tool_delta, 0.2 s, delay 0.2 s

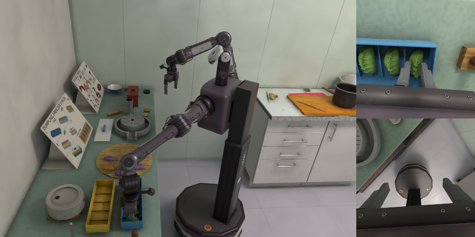R -2 812 1815, 0 100 0, 54 0 84, 110. L -145 1013 874, 0 100 1, 8 1 -100, 20. Base. Camera 1055, 3 50 87, 100 -6 0

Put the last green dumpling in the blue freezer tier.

R500501500500500500500 L501500507500500500511 B500500500
